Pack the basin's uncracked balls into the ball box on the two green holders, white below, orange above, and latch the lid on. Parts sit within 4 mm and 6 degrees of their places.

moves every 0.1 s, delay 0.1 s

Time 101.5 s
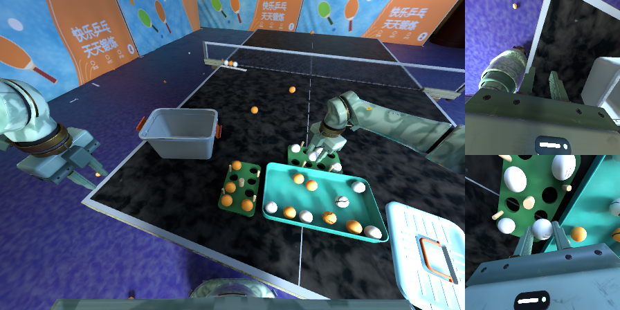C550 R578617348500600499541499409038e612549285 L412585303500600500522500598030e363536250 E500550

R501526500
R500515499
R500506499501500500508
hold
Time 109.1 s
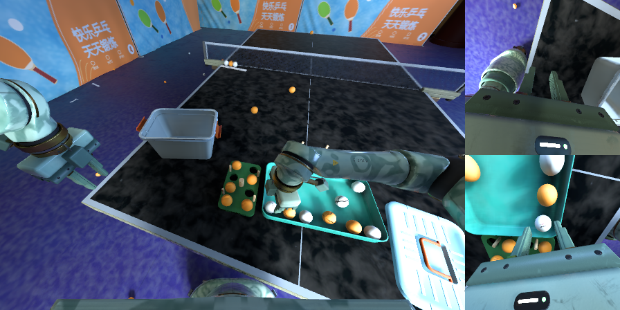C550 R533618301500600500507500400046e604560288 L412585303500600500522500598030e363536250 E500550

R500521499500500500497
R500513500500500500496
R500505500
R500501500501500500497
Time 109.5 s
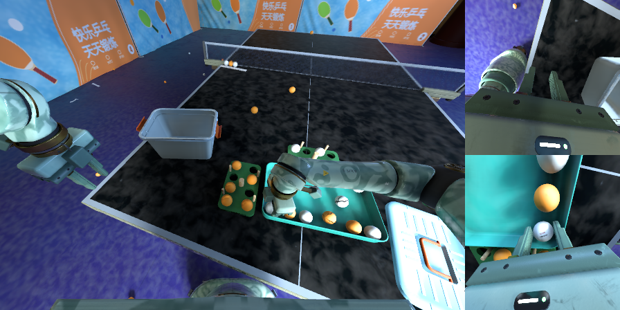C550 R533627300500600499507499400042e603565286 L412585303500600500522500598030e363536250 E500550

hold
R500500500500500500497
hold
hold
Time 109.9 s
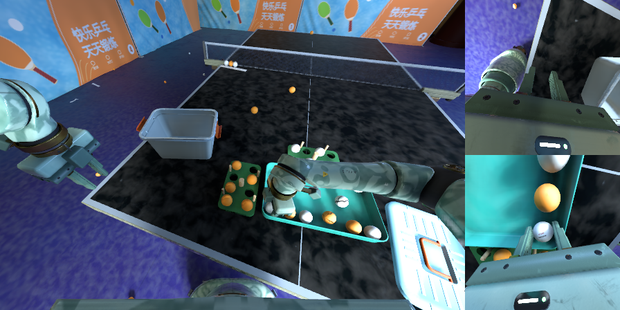C550 R533627301500600500507500400038e603565286 L412585303500600500522500598030e363536250 E500550

R500489499
R501477500
R505464504
R513459510
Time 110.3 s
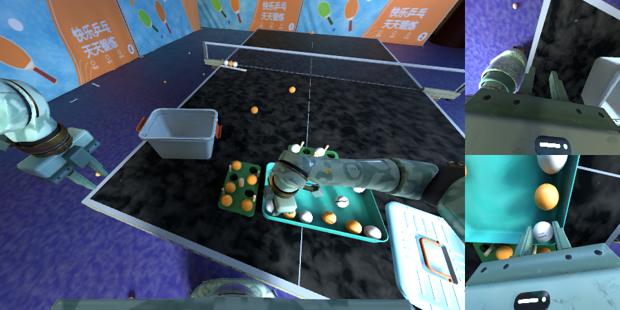C550 R533623301500600500507500400038e604563287 L412585303500600500522500598030e363536250 E500550

R526470520
R537487529
R544497533
R545499534
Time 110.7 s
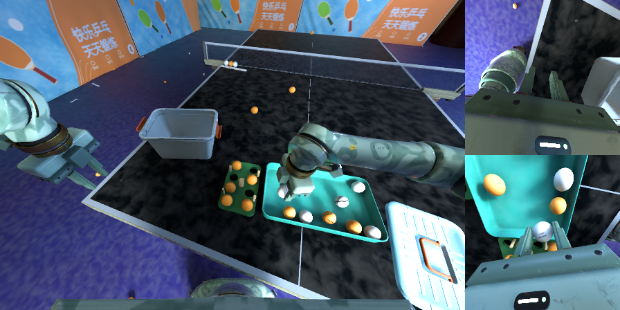C550 R543611309500600500507500400038e611554285 L412585303500600500522500598030e363536250 E500550

R544499534
R544499534
R544500534
R544500534e506490496
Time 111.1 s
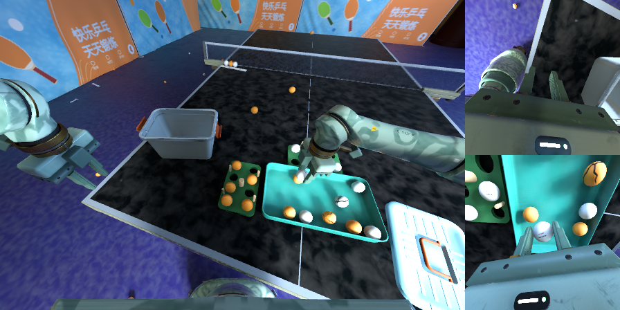C550 R562610323500600499507499400038e618550278 L412585303500600500522500598030e363536250 E500550

R543499534
R543499534
R543500533
R544500533
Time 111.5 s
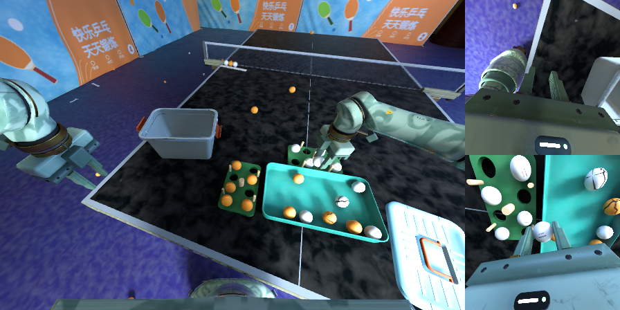C550 R580610338500600499507499400038e619546278 L412585303500600500522500598030e363536250 E500550

R544500534
R542501534
R539506531
R533513526
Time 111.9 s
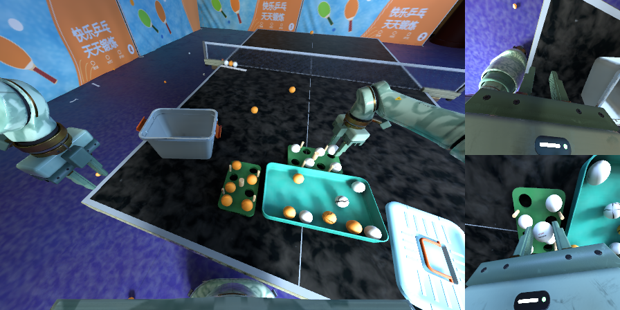C550 R599610353499600499507499400038e615546283 L412585303500600500522500598030e363536250 E500550

R521524516
R509532507
R502532502
R499527500
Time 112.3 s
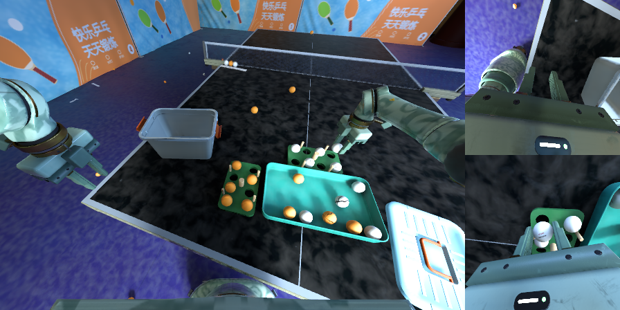C550 R609619360499600499507500400038e606550290 L412585303500600500522500598030e363536250 E500550

R499516500
R499506500500500500508
hold
hold
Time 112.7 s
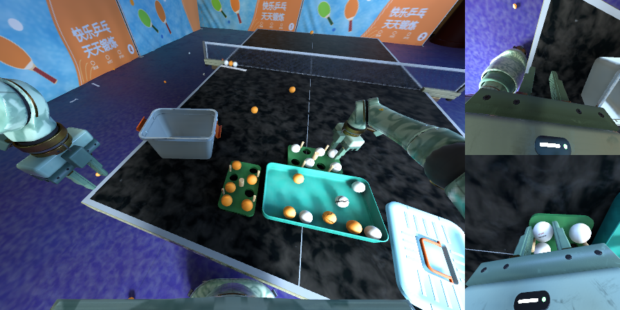C550 R609627361500600500507500400040e603554291 L412585303500600500522500598030e363536250 E500550

hold
hold
hold
R500490499
R500479499
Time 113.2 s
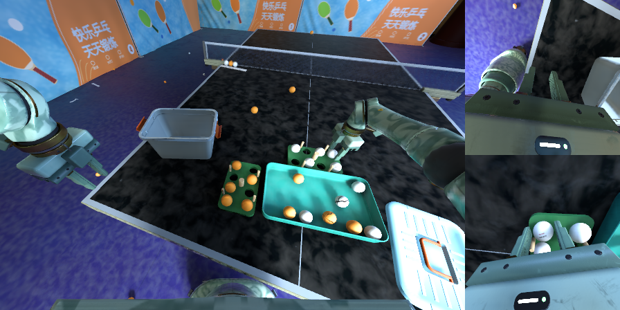C550 R609627361500600499507499400046e603554291 L412585303500600500522500598030e363536250 E500550

R496467497501498500500
R490461493501495500505
R479471485500490500500
R468487477499486500500
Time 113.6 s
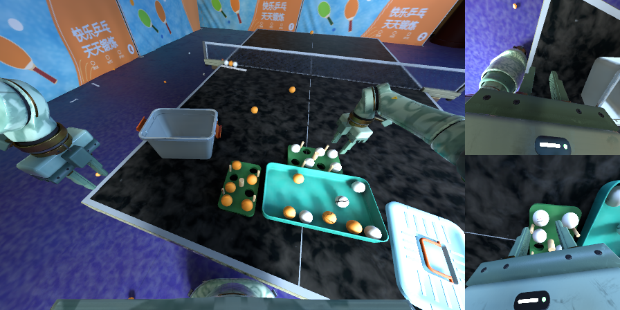C550 R606613359500600501512501401051e609548288 L412585303500600500522500598030e363536250 E500550

R462498473499483500500
R461501473499482500500
R461503473499482501500
R461503472500483501500
